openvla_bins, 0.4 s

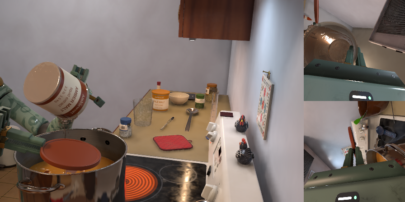R -236 93 656, 96 28 9, -29 92 26, 9. L -214 -64 864, 16 -18 -97, 29 -93 22, 8. Base. Camera 635, 4 -96 -27

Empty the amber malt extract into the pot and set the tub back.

128 128 128 128 128 128 0 128 128 129 126 127 129 0 128 128 128
